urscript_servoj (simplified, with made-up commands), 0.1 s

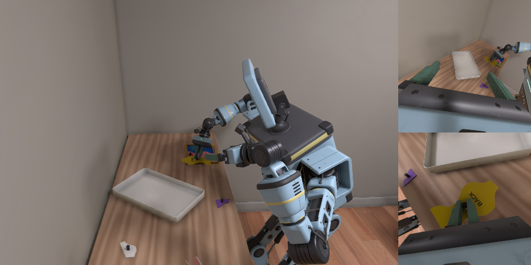R joints 103 119 -98 124 -57 41 -62, 318 -468 101, 48 46 -75, 69 -73 0, 13. L joints 99 45 -19 115 -75 79 -3, 455 161 473, 33 -87 -38, -94 -34 -5, 110. Torso joints 391. Base. Camera 852 1024 980, -31 -86 -41, -94 34 1
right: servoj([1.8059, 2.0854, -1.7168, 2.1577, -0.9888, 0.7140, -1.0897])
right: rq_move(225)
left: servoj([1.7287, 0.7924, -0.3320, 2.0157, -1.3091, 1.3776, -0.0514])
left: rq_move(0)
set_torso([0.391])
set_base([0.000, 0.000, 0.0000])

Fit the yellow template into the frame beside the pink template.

right: servoj([1.8505, 2.1343, -1.7431, 2.0268, -0.8826, 0.8487, -1.2833])
right: rq_move(254)
left: servoj([1.7311, 0.7914, -0.3330, 2.0150, -1.3094, 1.3784, -0.0504])
set_base([0.000, 0.000, 0.0001])
